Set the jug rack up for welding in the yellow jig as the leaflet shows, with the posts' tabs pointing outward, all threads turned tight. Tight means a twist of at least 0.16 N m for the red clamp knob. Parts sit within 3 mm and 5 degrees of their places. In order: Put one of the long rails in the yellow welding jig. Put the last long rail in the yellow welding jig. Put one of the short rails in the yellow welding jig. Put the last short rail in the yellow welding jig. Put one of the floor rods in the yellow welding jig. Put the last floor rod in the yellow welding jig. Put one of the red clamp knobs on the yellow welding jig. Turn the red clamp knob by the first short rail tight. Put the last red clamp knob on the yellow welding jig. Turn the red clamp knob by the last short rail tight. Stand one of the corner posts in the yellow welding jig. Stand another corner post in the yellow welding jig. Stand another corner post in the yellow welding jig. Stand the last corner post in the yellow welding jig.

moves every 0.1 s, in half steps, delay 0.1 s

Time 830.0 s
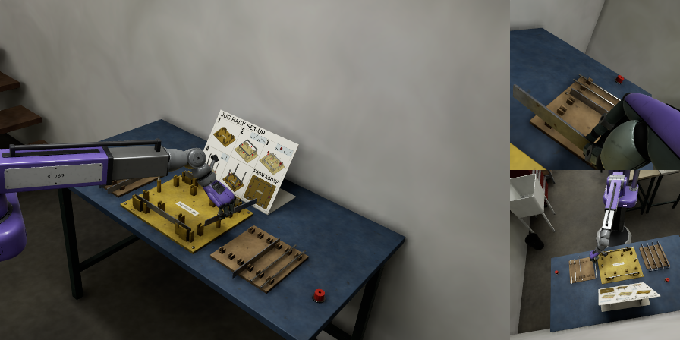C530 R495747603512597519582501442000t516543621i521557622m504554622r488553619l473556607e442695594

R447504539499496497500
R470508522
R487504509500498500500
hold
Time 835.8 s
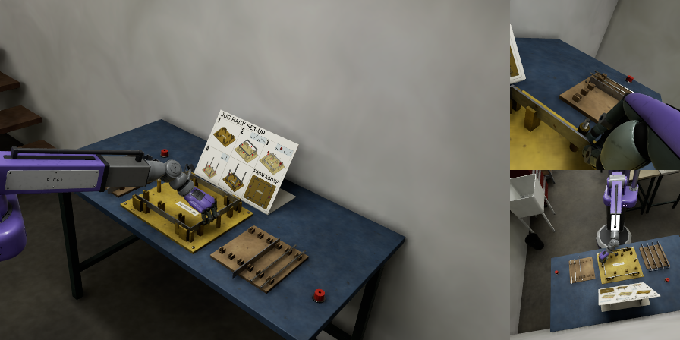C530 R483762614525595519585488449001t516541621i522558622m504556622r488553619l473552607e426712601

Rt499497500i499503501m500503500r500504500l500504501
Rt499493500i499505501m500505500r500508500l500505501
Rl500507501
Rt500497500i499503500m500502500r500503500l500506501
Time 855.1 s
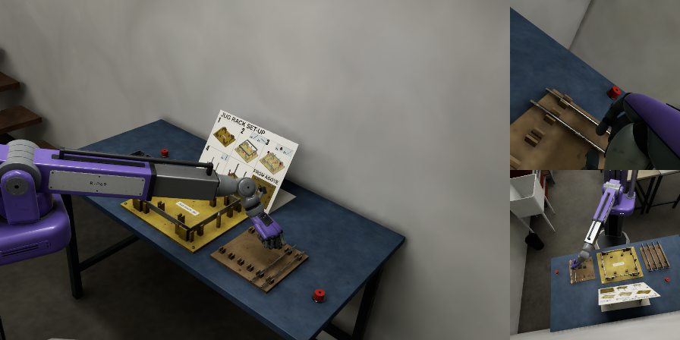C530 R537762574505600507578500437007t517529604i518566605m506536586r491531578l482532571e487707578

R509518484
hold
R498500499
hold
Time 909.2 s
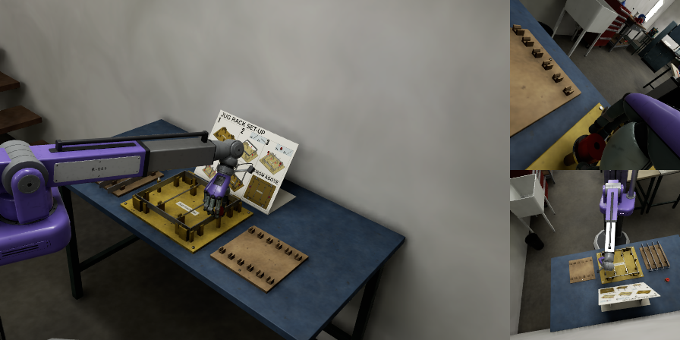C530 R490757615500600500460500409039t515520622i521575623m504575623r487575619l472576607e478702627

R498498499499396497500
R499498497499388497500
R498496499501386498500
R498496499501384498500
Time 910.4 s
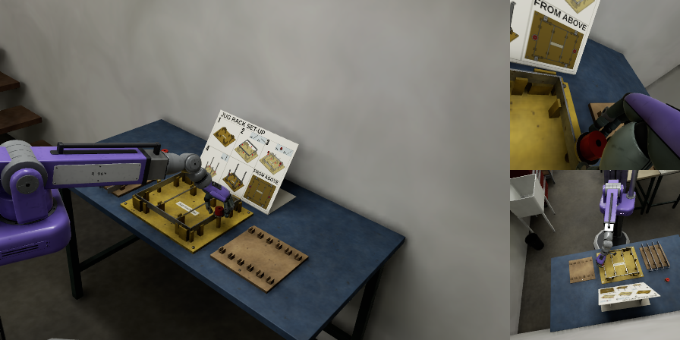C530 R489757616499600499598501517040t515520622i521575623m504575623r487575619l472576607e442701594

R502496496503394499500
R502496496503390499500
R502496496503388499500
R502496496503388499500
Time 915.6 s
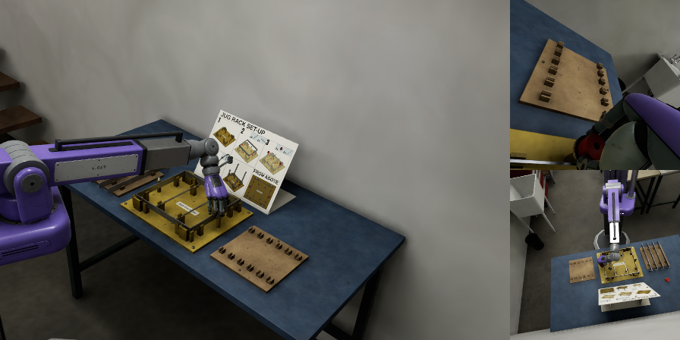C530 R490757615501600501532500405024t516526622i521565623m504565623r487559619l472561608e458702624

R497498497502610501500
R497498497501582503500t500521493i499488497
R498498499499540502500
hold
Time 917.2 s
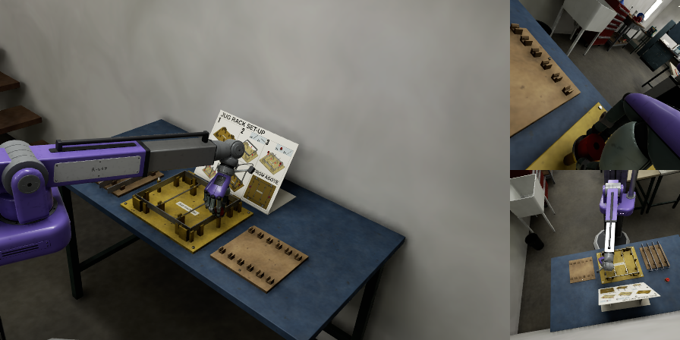C530 R490757615500600500457500409027t516524622i521567623m504566624r487559619l472561608e478702627

Rt499498500i500504500m500504500r500504500l500504500
Rt499494499i500511499m500509499r500509500l500508500
R499498497500498500500t498493499i499513499r500510500l500512500
Rt499496500i499506499m500504500r500511500l500510500
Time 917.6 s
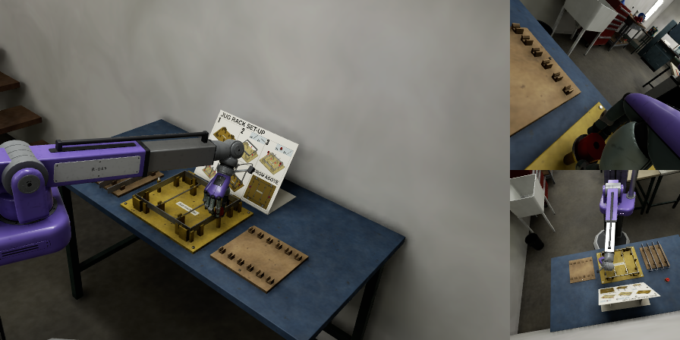C530 R490757615500600500458501409037t516521622i521573623m504573623r487566619l472568608e478702627

Rt499500500i500499500m500501500
Rt500502500l501503500
hold
hold
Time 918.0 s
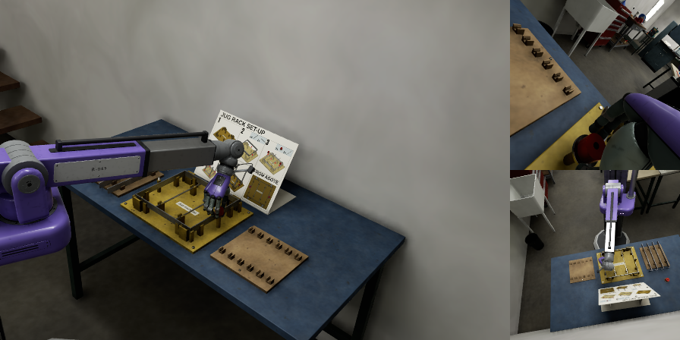C530 R490757615500600500459500409040t515520622i521575623m504575623r487575619l473576607e478702627

R501498498500494500500
R501498498501458498500
R498500499501418498500
R496498498498392499500
R498498499498386499500
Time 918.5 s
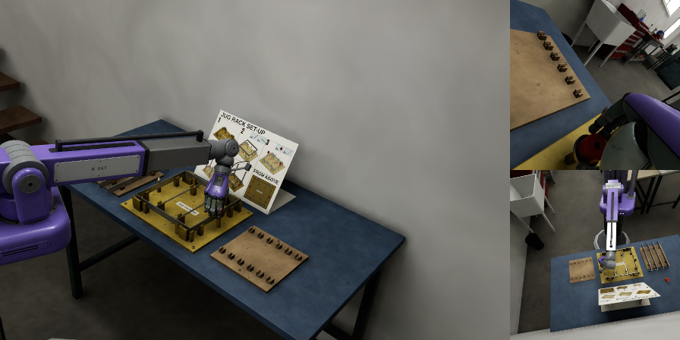C530 R490757615500600501484501401040t515520622i521575623m504575623r487575619l473577607e471702627

R498498499499386497500
R498498499501386498500
R498496499501386498500
R498496499501386498500
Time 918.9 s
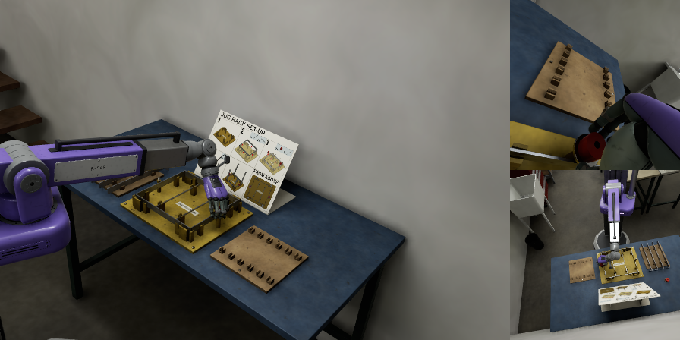C530 R490757615500600500557500418040t515520622i521575623m504575623r487575619l473577607e452702620

R496496498501386498500
R497498497501386498500
R497498497501388498500
R499496497502392496500
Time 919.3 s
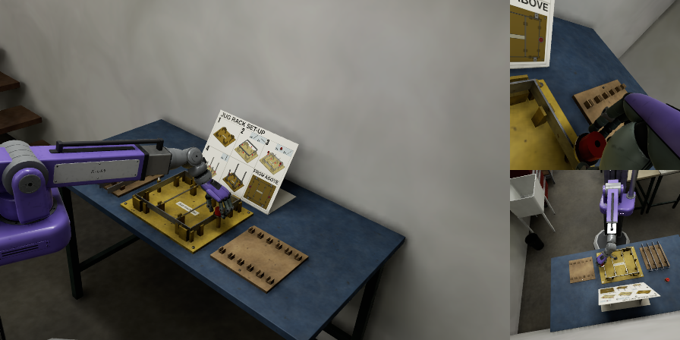C530 R490757616499600500598501482040t515520622i521575623m504575623r487575619l473577607e442701603

R499496497503394497500
R500496496503396499500
R502496496503394499500
R502496496503392499500
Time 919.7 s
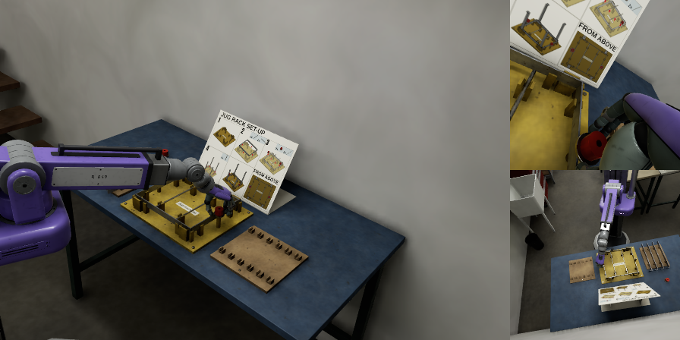C530 R489757615500600499585501552040t515520622i521575623m504575623r487575619l473577607e446701587

R502496496503388499500
R501496498502386501500
R501496498502386501500
R501498498502386501500
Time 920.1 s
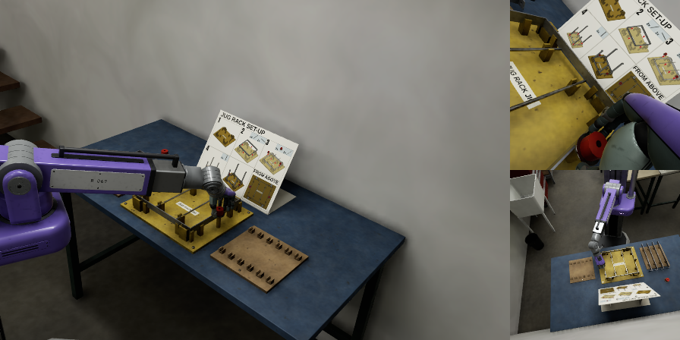C530 R489757615501600499527501596040t515520622i521575623m504575623r487575619l473577607e462702579

R502498496502386501500
R502498496501386503500
R501496498499386502500
R501496498499386502500i500498500m500499500l500499500
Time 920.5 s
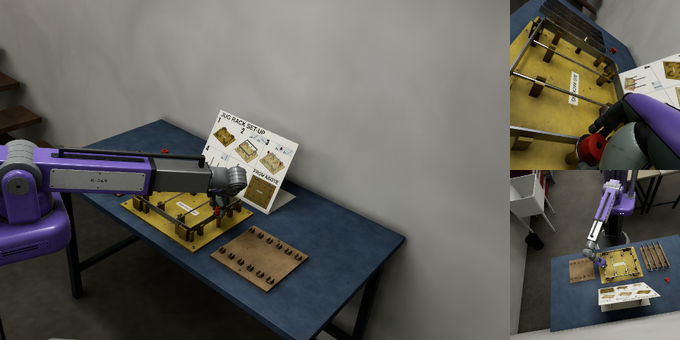C530 R489757615502600500452501588040t515520622i521575623m504575623r487575619l473577607e482702584

R501498498499388502500t500504500i500495500m500496500r500496500l500495500
R503498499499388502500t500505500i500494500m500495500r500495500
R503498499497418501500i500494500m500495500l500495500
R500496500497458501500t500504500i500494500m500495500r500495500l500494500
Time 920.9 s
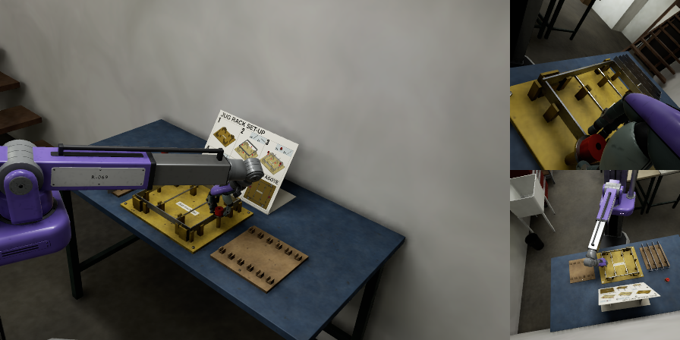C530 R490757615501600501404501529034t515523622i521571623m504572623r487572619l473573607e494702600

Rt500503500i500496500m500495500r500496500l500493500
Rt500501500i500499500m500495500r500496500
Rt500499500m500495500r500496500l500495500
Rt500505499i500494499m500499499r500494500l500496500
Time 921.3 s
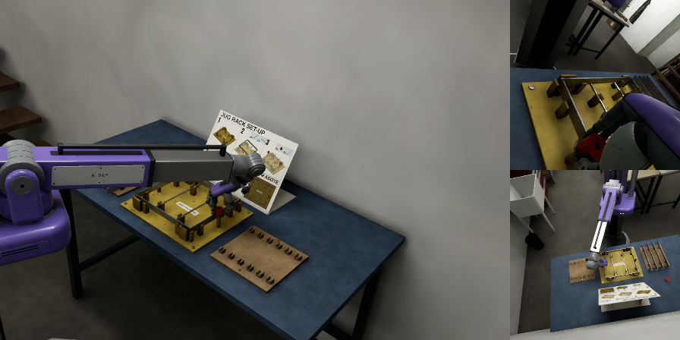C530 R490757615501600500401501511027t515525622i521567623m504567623r487567619l473565607e495702605

Rt501513496i499489498m500497498r500494500
Rt502520494i499487497m500495498
hold
Rt501514496i500490498r500499500
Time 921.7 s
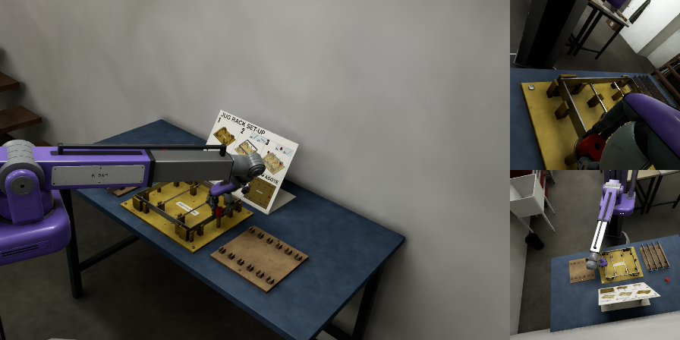C530 R490757615501600500401501511025t515526621i521566623m504566623r487561619l473562607e495702605

R498498499500510500500r500499500
R498500499500548500500
R498500499502586501500i499490498
R499500497502606501500t501515496i499489498
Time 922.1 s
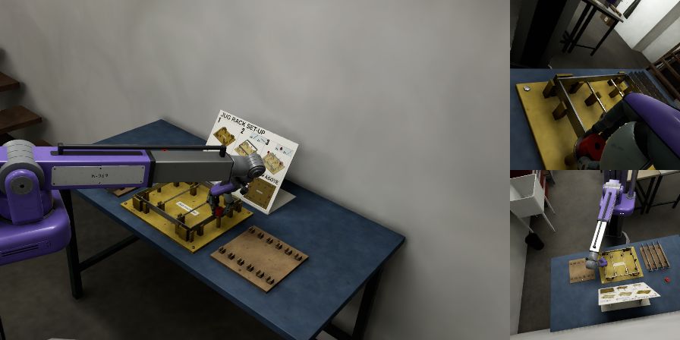C530 R490757615501600500403501523024t515526622i522565623m504566623r487559619l473562607e495702602

R498500499503612499500t501517495i499488497
R498498499501614498500t502519494i499487497m500494498
R499498497500606500500t502520493
R501498498502580501500
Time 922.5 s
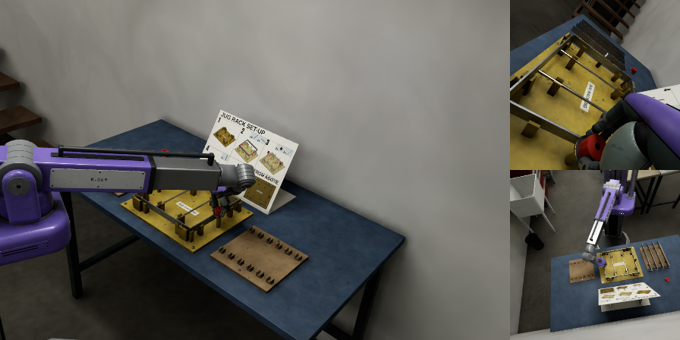C530 R489757615501600500445500583024t514527622i522565623m504566623r487559619l473562607e484702586

R501498498503556499500m501493498
R501498498501542498500
R501498498501538498500
R499498497500536500500
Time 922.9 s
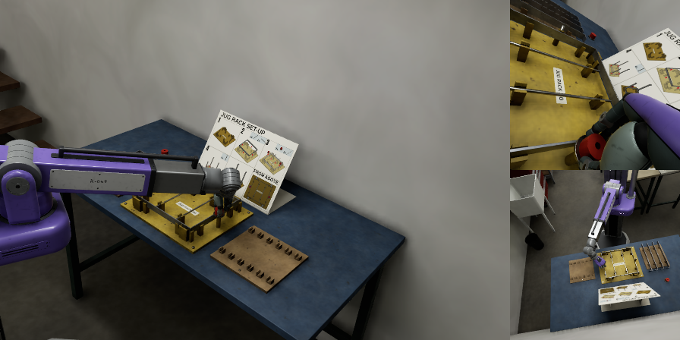C530 R489757615500600501487499599024t514528621i522566623m504567623r487559619l473562607e473702580

R499498497500544500500t503518494i498486497m500492497
R501500498498568499500
R501500498498588499500
R499498497501578498500
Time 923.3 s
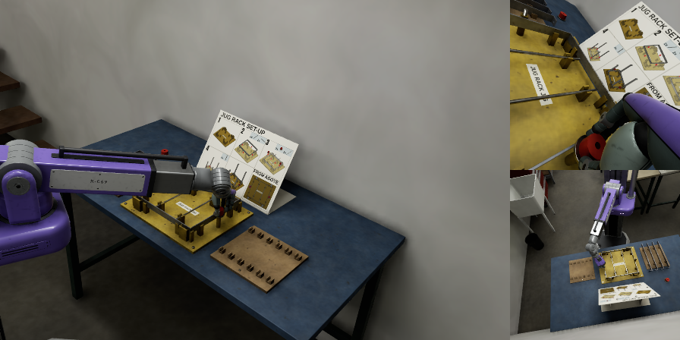C530 R489757616500600500520500598024t515527621i522566623m504567623r487559619l473562607e464702579

R500498496501554498500
R500498496500540500500
R500498496500536500500
R500498496500536500500
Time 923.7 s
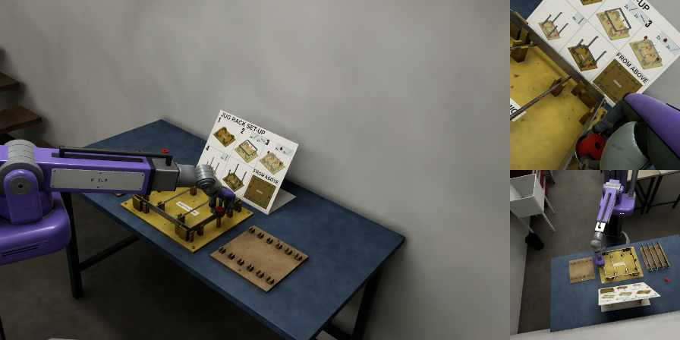C530 R490757616500600501560499580024t515527621i521566623m504567623r487559619l473562607e453702581

R500498496498542499500
R500498496498564499500
R498500495498586499500
R498500495500602500500
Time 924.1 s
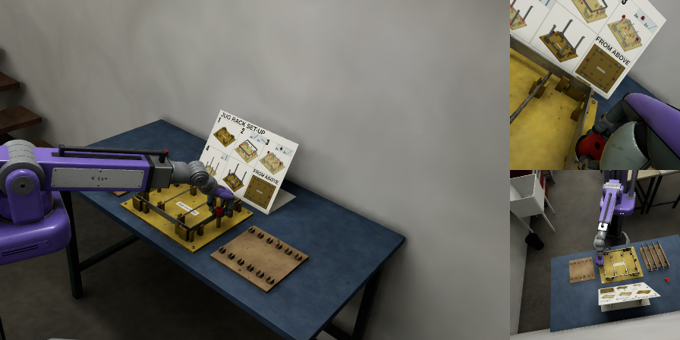C530 R490757616500600501582500557024t515527621i521566623m504567623r487559619l473562607e447701585

R500498496500606500500
R500498496497610501500
R498498495497612501500
R498498495498614499500
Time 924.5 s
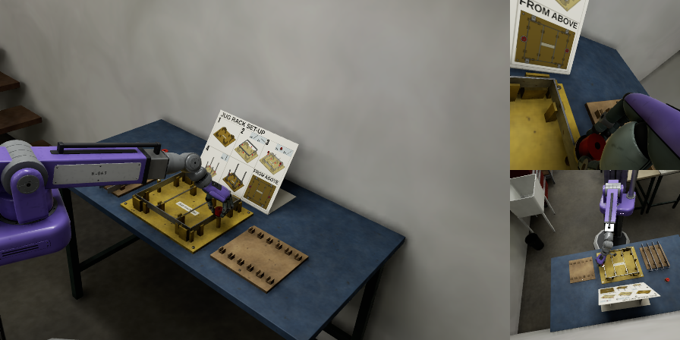C530 R490757616500600501600500490024t515527621i521566623m504567623r487559619l473562607e442701600

R498498495498614499500
R498498495499614502500
R498498495498614504500
R496498494499614502500
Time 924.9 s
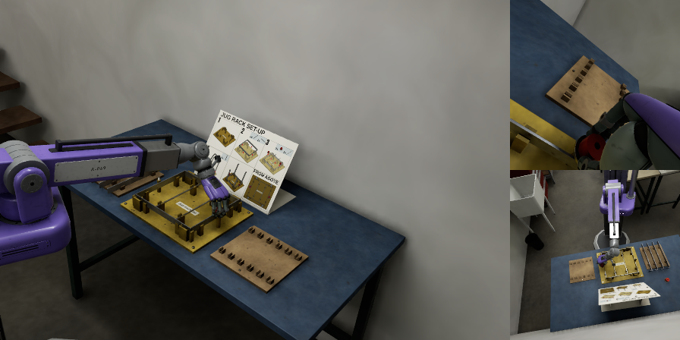C530 R491757616501600501565500424024t515527622i521565623m504566623r487559619l473562607e450702618

R495498496499612502500t505520493i499488497
R498498499500460500500
Rt510520493
hold
